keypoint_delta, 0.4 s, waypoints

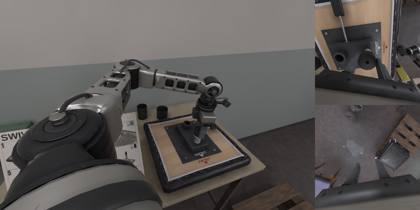R 471 331 -321, 0 100 0, 47 0 88, 44. L 185 386 389, 0 100 0, -5 0 -100, 49. Base. Head 58 33. Camera 1277, 0 54 84, 100 0 0

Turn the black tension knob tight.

R500500500499500500499500500 L498500501456500534544500465 B500500500 E499500
